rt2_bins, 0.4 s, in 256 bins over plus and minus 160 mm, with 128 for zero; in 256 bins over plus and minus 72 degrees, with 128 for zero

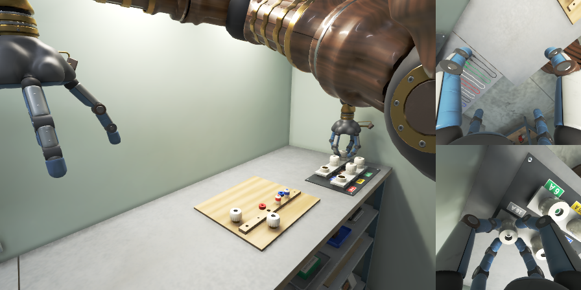R 542 -756 71, -1 0 -100, 22 97 0, 50, tips 0 -34 179, 35 0 179, 0 35 179, -35 0 179. L 578 453 391, 0 0 -100, 0 -100 0, 195, tips 0 110 179, 110 0 179, 0 -110 179, -110 0 179. Base. Camera 95 468 501, 74 -61 -30, -65 -76 -5

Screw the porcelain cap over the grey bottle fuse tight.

0 128 128 128 128 128 163 222 128 131 127 124 128 127 128 124 127 132 128 127 128 128 128 128 128 128 0 128 128 128 128 128 128 128 128 128 128 128 128 128 128 128
